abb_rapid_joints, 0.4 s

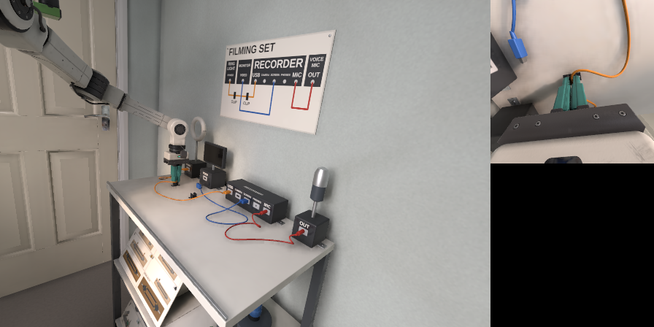R joints -58 70 106 67 -76 -68 -104, 828 167 31, 0 0 -100, -100 1 0, 7. Torso joints 525. Base. Camera 354 -712 383, 69 68 -25, 72 -69 12
MoveAbsJ [-57.8,69.7,106.1,67.2,-76.2,-68.1,-104.3], vmax, fine, tool0;
g_MoveTo 6.8;
Set_torso [524.9];
Set_base [0.0,0.0,0.0];

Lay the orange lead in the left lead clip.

MoveAbsJ [-57.7,69.7,106.1,67.2,-76.2,-68.1,-104.4], vmax, fine, tool0;
g_MoveTo 3.8;
Set_base [0.1,0.0,0.0];
